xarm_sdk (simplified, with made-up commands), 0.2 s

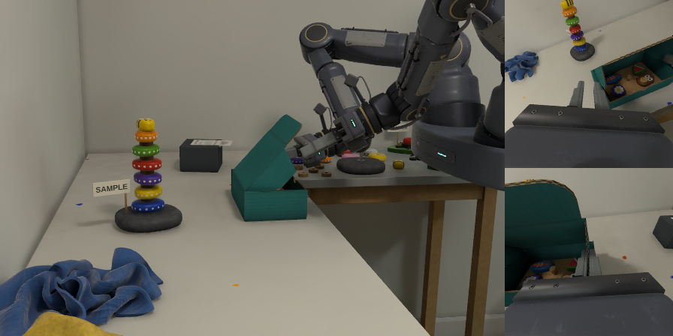R 526 -129 94, 97 1 -23, 1 -100 -1, 2. L 490 106 156, 86 -16 -49, -33 -90 -28, 18. Base. Camera 773 1319 407, -13 -97 -22, -99 14 1
right.set_servo_cartesian([526.3, -128.6, 93.7, -177.9, -76.5, -1.5])
right.set_gripper_position(18)
left.set_servo_cartesian([490.4, 105.9, 156.1, -150.2, -55.5, -45.5])
left.set_gripper_position(141)
base.move(0.0, 0.0, 0.0)

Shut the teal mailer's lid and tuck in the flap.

right.set_servo_cartesian([526.2, -128.6, 92.3, -178.9, -75.9, -0.6])
right.set_gripper_position(0)
left.set_servo_cartesian([503.2, 106.8, 173.5, -150.0, -48.1, -51.7])
left.set_gripper_position(296)
base.move(0.1, 0.0, 0.0)
